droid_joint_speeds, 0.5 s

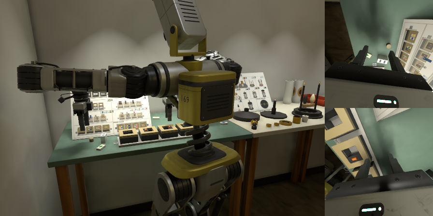R joints 103 30 -112 121 -89 70 17, 338 -81 82, 0 1 -100, 95 -32 0, 52. L joints 111 75 -119 113 92 -80 -78, 379 351 102, 0 0 -100, 91 -42 0, 59. Torso joints 421. Base. Camera -609 461 429, 85 -45 -26, -48 -88 -2

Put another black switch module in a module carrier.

[0.09, 0.81, -0.17, -0.04, -0.04, 0.07, -0.69, 0.46, 0.00, 0.00, 0.00, 0.00, 0.00, 0.00, 0.00, 0.46, 0.000, 0.000, 0.000, 0.000]
